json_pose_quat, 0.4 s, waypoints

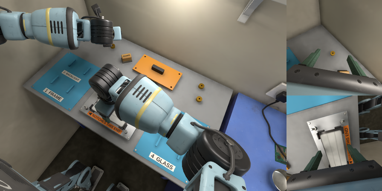R 339 31 52, -1 1 -100, -100 1 1, 82. L 598 231 114, 57 41 -71, 59 -80 2, 86. Base. Camera 183 -156 624, 42 19 -89, 50 -87 4
{"right": {"position": [0.339, 0.031, 0.052], "rotation": [0.003, -0.704, 0.710, 0.007], "gripper": 0.082}, "left": {"position": [0.598, 0.231, 0.114], "rotation": [0.109, -0.877, -0.294, -0.364], "gripper": 0.086}, "base": [0.000, 0.000, 0.000]}

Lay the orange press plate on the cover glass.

{"right": {"position": [0.299, -0.099, 0.104], "rotation": [-0.012, -0.707, 0.707, -0.002]}, "left": {"position": [0.588, 0.067, 0.094], "rotation": [0.019, -0.905, -0.093, -0.416]}}
